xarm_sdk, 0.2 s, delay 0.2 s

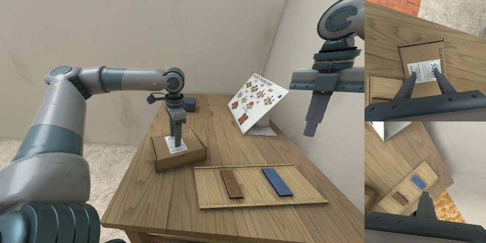R 593 -73 248, -5 -16 -99, -23 -96 17, 0. L 501 338 97, 2 3 -100, 60 80 3, 60. Base. Head 34 31. Camera 142 62 465, 71 47 -52, 55 -83 0
right.set_servo_cartesian([592.9, -73.4, 248.1, 170.3, 0.8, -13.7])
right.set_gripper_position(0)
left.set_servo_cartesian([501.5, 337.9, 96.6, 178.1, -0.1, 143.1])
left.set_gripper_position(401)
base.move(0.0, 0.0, 0.0)
head.move(33.7, 30.7)

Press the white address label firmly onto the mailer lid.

right.set_servo_cartesian([593.0, -73.4, 248.1, 170.4, 0.8, -13.7])
right.set_gripper_position(10)
left.set_servo_cartesian([502.0, 338.3, 79.0, 178.2, -0.2, 143.1])
left.set_gripper_position(558)
base.move(0.1, -0.1, 0.0)
head.move(33.6, 30.7)
